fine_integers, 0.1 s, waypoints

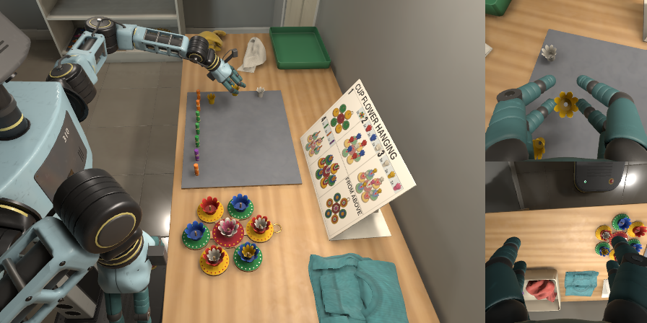R 352 -299 363, 0 0 -100, 0 100 0, 112, tips 19 -66 131, 19 66 131, -19 66 131, -19 -66 131. L 517 545 119, 62 19 -77, 29 -96 0, 26, tips 19 21 131, 19 -21 131, -19 -21 131, -19 22 131. Base. Camera 491 -485 881, 4 65 -76, 100 -2 3
35236,-29907,36299,1,-31388,17,11170,1858,-6587,13115,1857,6574,13120,-1857,6574,13120,-1857,-6572,13120,51666,54480,11932,-28299,-4152,-10312,2563,1857,2096,13099,1857,-2087,13103,-1857,-2129,13102,-1857,2169,13141,0,0,0

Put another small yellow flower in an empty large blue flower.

35228,-29946,36287,1,-31403,0,11170,1858,-6583,13117,1857,6567,13123,-1857,6567,13123,-1857,-6567,13123,52210,46689,12409,-29073,-1765,-10575,2572,1857,2115,13104,1857,-2075,13112,-1857,-1915,13045,-1857,2017,13147,0,20,1
